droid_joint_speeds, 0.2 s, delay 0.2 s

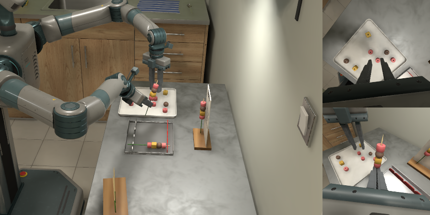R joints 93 43 -97 120 -120 44 51, 638 -39 101, 48 57 -67, 69 -72 -12, 2. L joints 103 26 -102 88 102 -84 113, 662 127 90, 0 0 -100, 80 -60 0, 32. Torso joints 577. Base. Camera 695 -1573 1005, 0 86 -51, 100 2 3

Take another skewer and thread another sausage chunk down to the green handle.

[0.18, -0.12, -0.08, -0.53, 1.01, 0.67, -0.27, 1.00, -0.01, 0.02, -0.01, 0.01, -0.01, 0.02, -0.02, 0.75, 0.002, 0.000, 0.000, 0.00]
